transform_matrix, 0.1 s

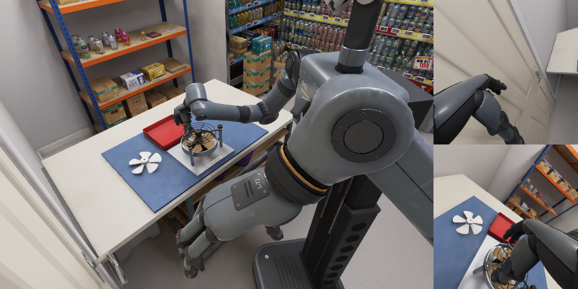R 520 -338 271, 0 0 -100, 51 -86 0, 70, tips 17 3 124, 27 89 125, 6 90 125, -13 40 67. L 429 416 615, 0 0 -100, -100 0 0, 96, tips 17 13 122, 29 -106 123, 6 -107 125, -18 -107 121. Base. Camera 459 602 946, -6 -76 -65, -99 12 -5
right matrix: 0.862 0.508 -0.001 0.520 0.508 -0.862 0.005 -0.338 0.002 -0.004 -1.000 0.271; gripper: 0.070; thumb: 0.017 0.003 0.124; index: 0.027 0.089 0.125; middle: 0.006 0.090 0.125; ring: -0.013 0.040 0.067
left matrix: 0.000 -1.000 0.000 0.429 -1.000 0.000 0.000 0.416 0.000 0.000 -1.000 0.615; gripper: 0.096; thumb: 0.017 0.013 0.122; index: 0.029 -0.106 0.123; middle: 0.006 -0.107 0.125; ring: -0.018 -0.107 0.121
base: 0.000 0.000 0.000

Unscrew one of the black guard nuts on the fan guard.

right matrix: 0.922 0.387 -0.001 0.520 0.387 -0.922 0.003 -0.338 0.001 -0.003 -1.000 0.230; gripper: 0.050; thumb: 0.017 0.014 0.124; index: 0.026 0.077 0.125; middle: 0.006 0.078 0.125
